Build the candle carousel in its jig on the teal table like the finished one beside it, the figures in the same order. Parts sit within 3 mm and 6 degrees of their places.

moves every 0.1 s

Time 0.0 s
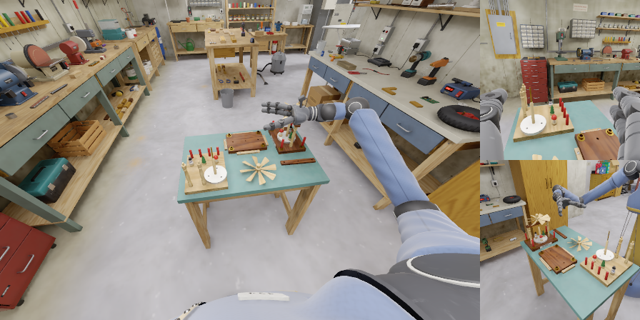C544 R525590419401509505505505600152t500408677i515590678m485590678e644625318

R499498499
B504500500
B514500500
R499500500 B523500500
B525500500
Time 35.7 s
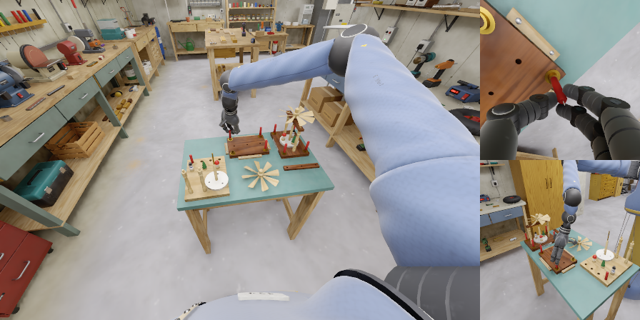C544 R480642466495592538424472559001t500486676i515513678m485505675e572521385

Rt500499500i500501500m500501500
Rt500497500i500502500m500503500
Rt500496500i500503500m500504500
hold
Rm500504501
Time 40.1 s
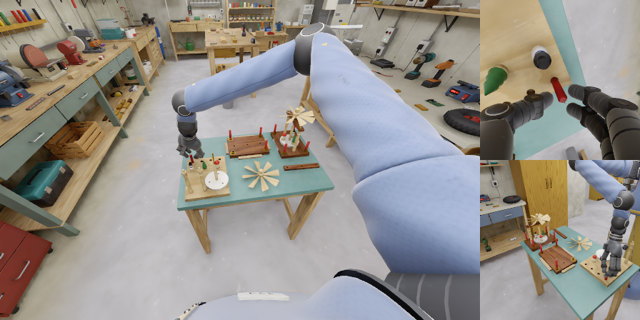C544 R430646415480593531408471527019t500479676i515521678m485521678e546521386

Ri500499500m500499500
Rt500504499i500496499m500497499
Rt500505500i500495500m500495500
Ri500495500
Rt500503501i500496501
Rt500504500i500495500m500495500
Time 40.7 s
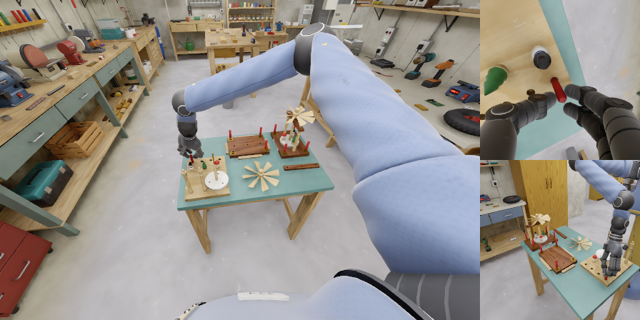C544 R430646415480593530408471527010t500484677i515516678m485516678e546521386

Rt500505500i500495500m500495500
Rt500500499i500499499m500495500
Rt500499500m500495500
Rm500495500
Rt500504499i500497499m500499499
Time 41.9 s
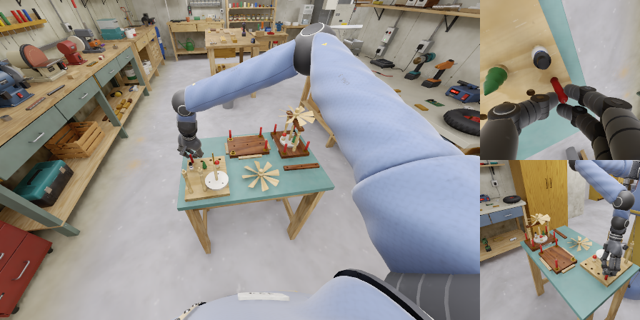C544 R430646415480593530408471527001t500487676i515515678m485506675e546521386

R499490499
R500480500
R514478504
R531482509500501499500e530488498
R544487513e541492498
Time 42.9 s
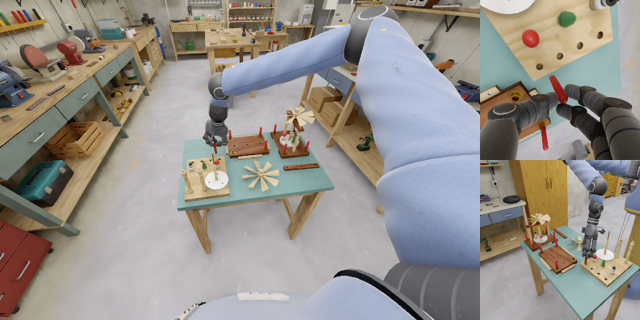C544 R462634426481593531409472529000t500487676i515515678m485505675e579513382

R547496515e542502490
R541499513500501499500e535504491
R530501509e523505494
R520502506e516505496
R509503502e509504498
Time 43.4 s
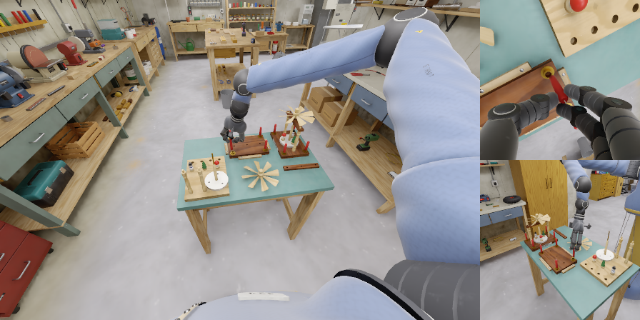C544 R484634434482593531409472530000t500487676i515515678m485505675e596514377

R502504499
R499503499
R499501499
hold
hold
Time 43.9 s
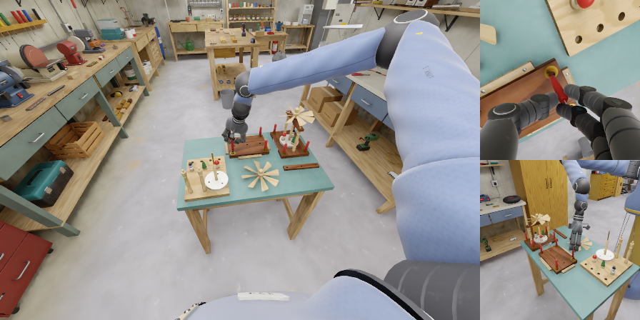C544 R485636434482593531409472530000t500487676i515515678m485505675e596514378

R499499499
R498502498
R498504497
R498504497
R499504498
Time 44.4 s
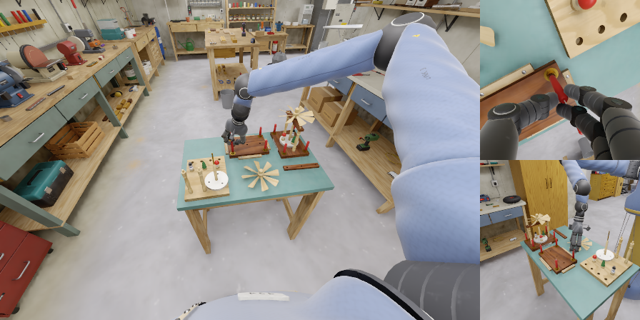C544 R485638433482593531409472530000t500487676i515515678m485505675e596515378

R499504499
R500504499500500501500
R501504499499500503500
R502504499499500504500
R502504500
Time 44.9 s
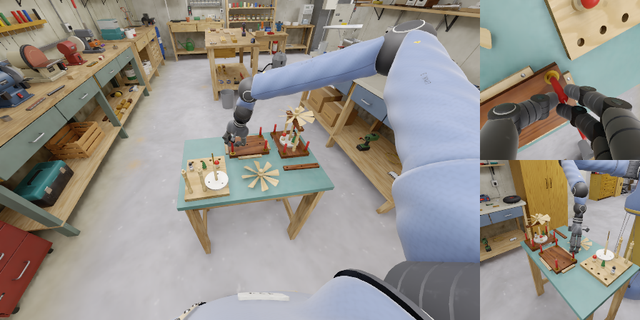C544 R485641433478593530410469531000t500487676i515515678m485505675e599519378

R501504499500500502500
R499504499
hold
R499499499t500505498i500490496
hold
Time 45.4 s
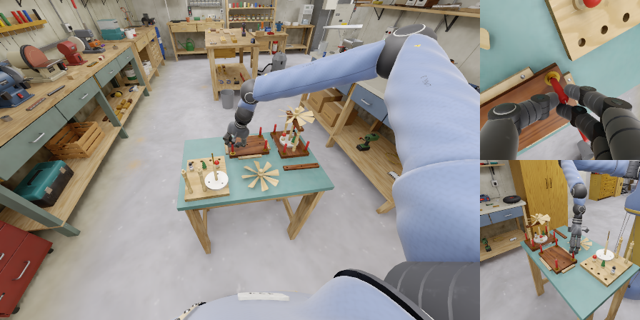C544 R486642434477592530410468531000t500488675i515515678m485505675e600521378

hold
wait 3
Ri500490497
Rt500502499i500495498
Rt500499500i500501500
Rt500498500i500502500m500502500
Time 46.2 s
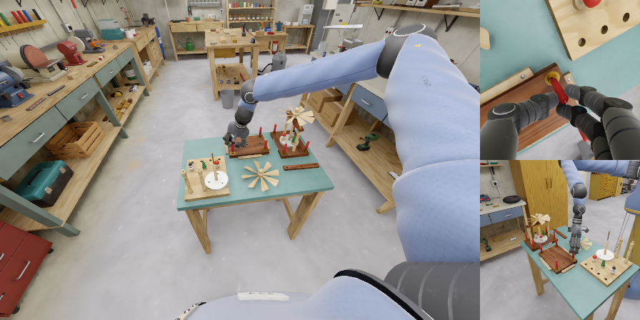C544 R486642434477593530410468531001t500487675i515516678m485505675e600520378

Rt500497500i500503500m500504500
Rt500497500i500503500m500504500
hold
Rt500498500i500500499m500506501
R500497498t500498501i500499500m500507502
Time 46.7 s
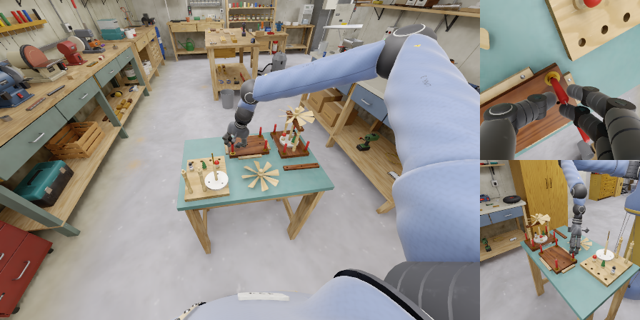C544 R486643433477593530410468531009t500483676i515519678m485511676e600521377

R500488499t500491501i500506500m500514502
R499474499i500506500m500512502
R499460498500500499500
R499451497t500497500e502474493
R497443495500501499500e501467491
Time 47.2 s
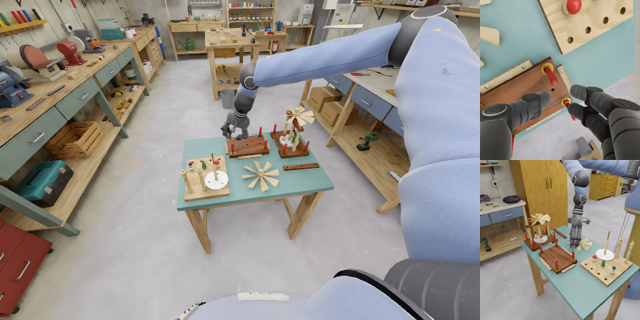C544 R486625433478592531410468530027t500474677i515524678m485524678e602512375

R495438490e499466490
R492438483499501499500m500501500e498467490
R489439477499501499500e496467490
R486445468499501498500e494467490
R483451459499501498500e490469491
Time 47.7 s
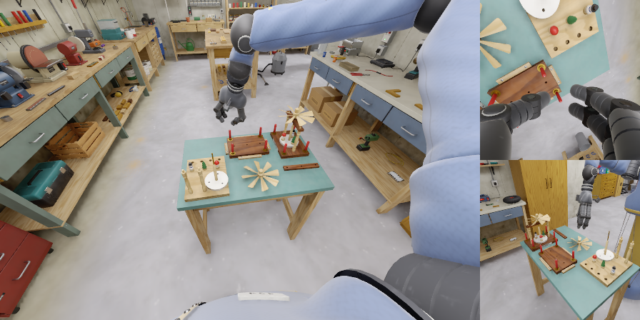C544 R481594421479593531410470532028t500474677i515524678m485524678e601493369

R479464451499502498500e486474494
R476477445e482479497
R475494442499501499500e478486501
R476509441499501499500e473493505
R477525445499501499500e470502510
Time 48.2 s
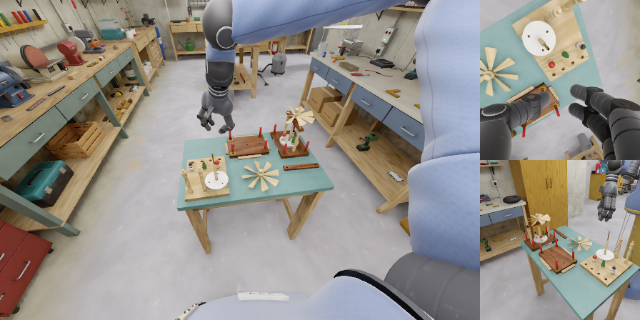C544 R470589392482593531411471535028t500474677i515524678m485525678e590482368

R479536449499501499500
R483545458
R486553465499500499500e467526520
R490554475499501499500e471529519
R494550484e480533517
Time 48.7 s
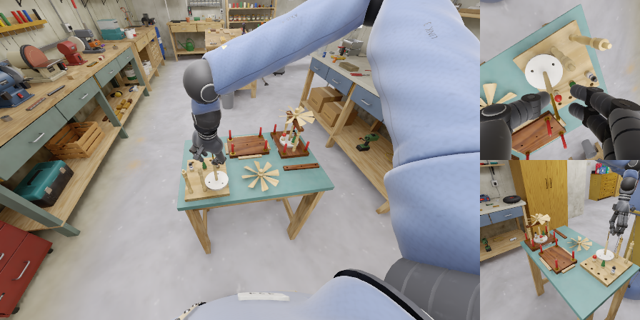C544 R463616374484594530411473537028t500474677i515524678m485525678e571491376

R497541490e488530513
R499528495
R499515497
R499505498
hold
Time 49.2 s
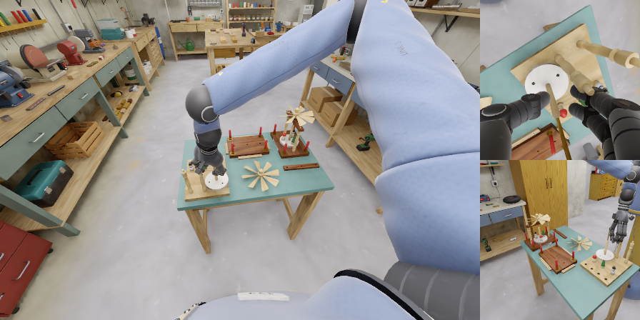C544 R462627372484594530411473537028t500474677i515524678m485525678e566500381

hold
R506506510
R511513521t500503500i500497500m500497500
R512514522t500503499i500498499m500498499
R509510517t500503500i500497500m500497500
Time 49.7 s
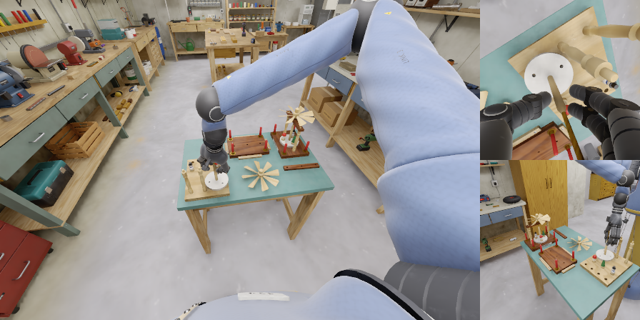C544 R466632380484594530411473537024t500476676i515522677m485523678e572505381

R505505510500500500500i500499500m500499500e512506500
R502502504t500504499i500497500m500497500
Rt500501500i500501500m500500501
Rt500503499i500498499m500498499
Rt500501501i500498501m500498501
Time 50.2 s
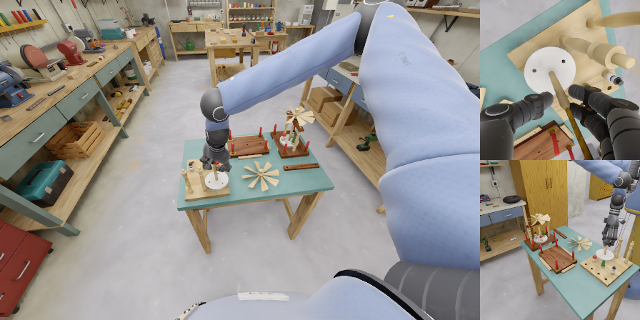C544 R467633382484594529411473537019t500479676i515521677m485521678e575507381

Rt500503501i500496501m500495500
Rt500503501
Rt500505500i500495500m500495500
Rt500505500i500494500m500495500
Rt500505500i500494500m500495500
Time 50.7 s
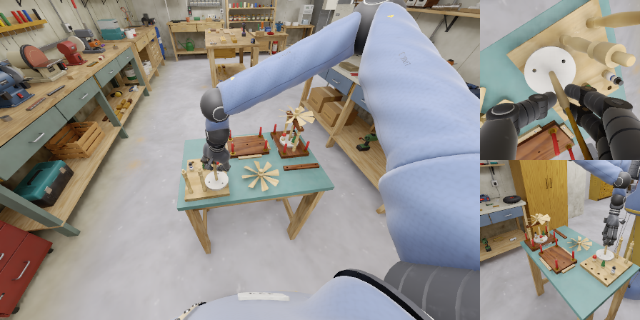C544 R467633382484594529411473537008t500485677i515515679m485514678e575507381

Rt500502500i500499500m500495500
Rt500499500m500495500
Rm500495500
Rt500504498i500495498m500499499
Rt500508497i500493498m500498498
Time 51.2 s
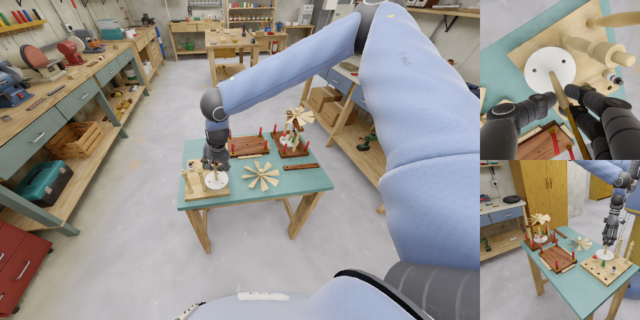C544 R467633382484594529411473537004t500485677i515515678m485509678e575507381

Rt500511496i500491497m500496497
hold
Ri500491497
R499498499m500500501
Rm500501501
hold
R499497499
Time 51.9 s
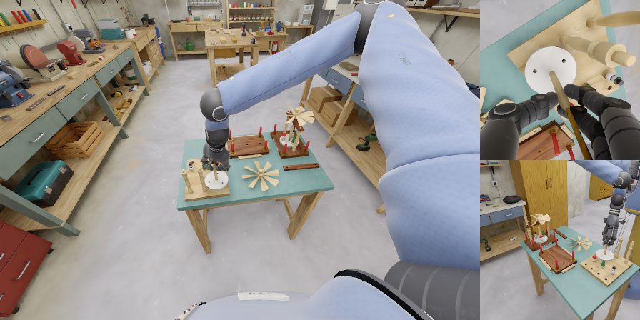C544 R467633382484594529411474537001t500487676i515514679m485506676e575506381

R499489499
R502480500
R516476506
R531477514m500498499e545492487
R543482523500499500500e557496483
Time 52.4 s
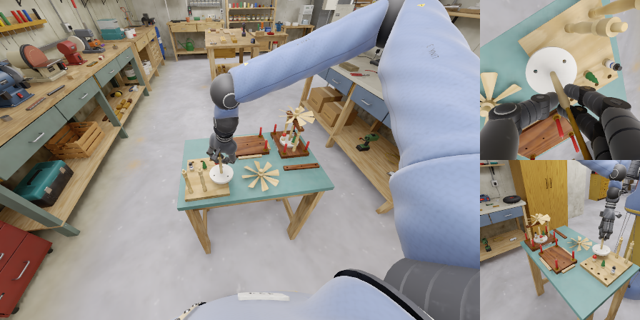C544 R474624386484594530411473537001t500487676i515515679m485506676e586502378

R548488531e560502481
R546494537e557509482
R542495543e549511483
R537497548e540511485
R532498550500499500500e530511488
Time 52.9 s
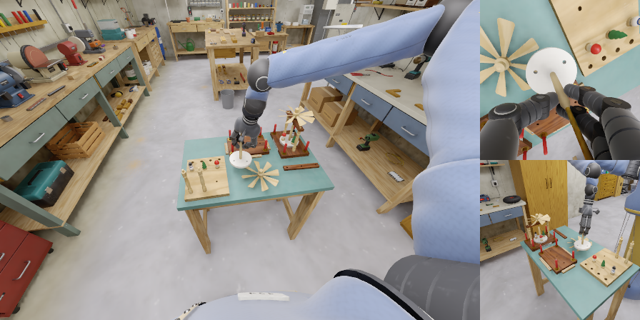C544 R499621410483594529411473536000t500487676i515515679m485505676e612504368

R526500553e520511493
R521501555e510511498
R515502557e500510503
R509503558e491510508
R503503553e485510511
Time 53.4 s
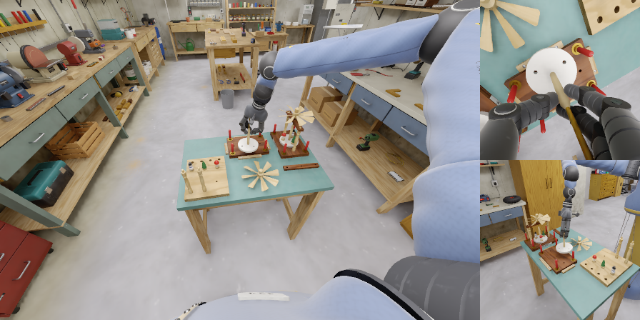C544 R508623441483595528410474536000t500487676i515515679m485505676e615509368

R498504546502499500500e483508511
R496504532
R496504519
R497503508t500507497i500490496
R498502502
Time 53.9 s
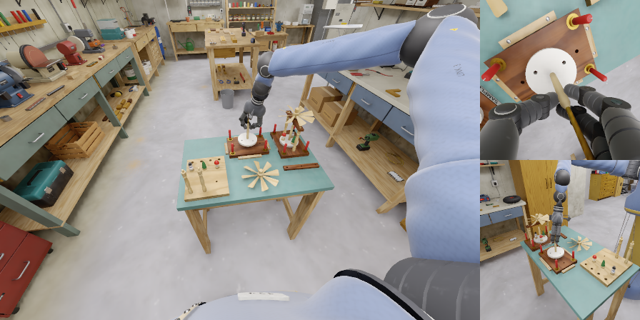C544 R508626454483594529410473534000t500487676i515515679m485505676e609512372

R498502498
R498501498
hold
hold
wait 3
R499500497500501500500
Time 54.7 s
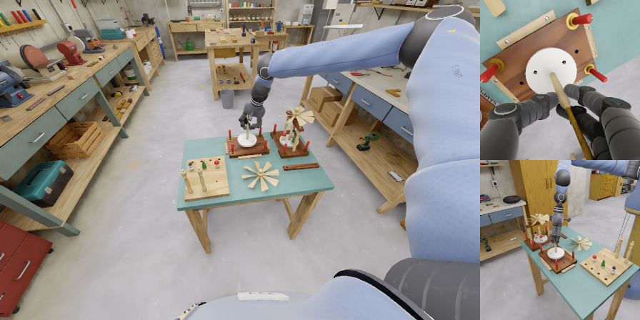C544 R507627454483594529410473534000t500487676i515515679m485505676e609512372

R500502495500502500500
R500502495500503500500
R499502496
R499503497
R499504498
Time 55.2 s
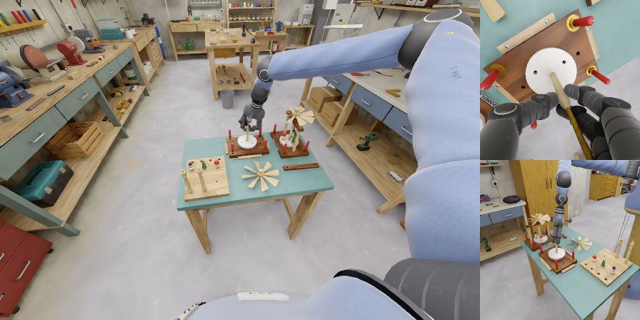C544 R507629452484594530411473537000t500487676i515515679m485505676e609514372

R499504500499501499500
R499503501498501499500
R499503502497500500500
R499503502497500500500
R499503501
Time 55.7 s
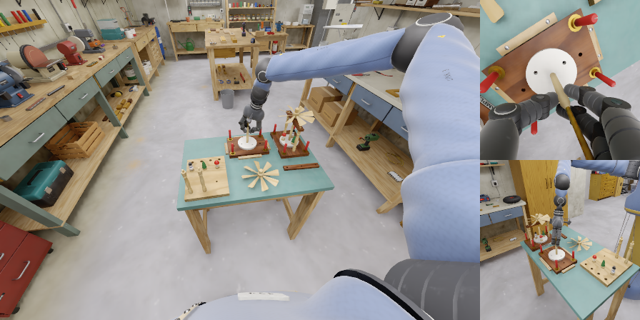C544 R507632453484595526411475539000t500487676i515515679m485505676e607515374

R499503500
hold
R500500498
hold
R499500499
R499498499
